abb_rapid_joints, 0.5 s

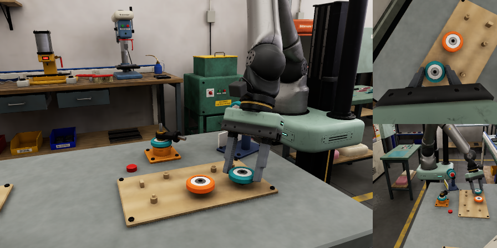R joints -24 35 26 107 -50 23 -129, 475 401 37, 34 24 -91, 57 -82 0, 53. Torso joints 456. Camera 738 820 285, -32 -90 -29, -94 34 -2
MoveAbsJ [-23.7,34.9,26.2,106.9,-50.1,23.2,-128.6], vmax, fine, tool0;
g_MoveTo 52.7;
Set_torso [455.6];

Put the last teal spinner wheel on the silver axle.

MoveAbsJ [-11.2,27.5,33.9,106.9,-40.4,30.2,-137.8], vmax, fine, tool0;
g_MoveTo 43.2;
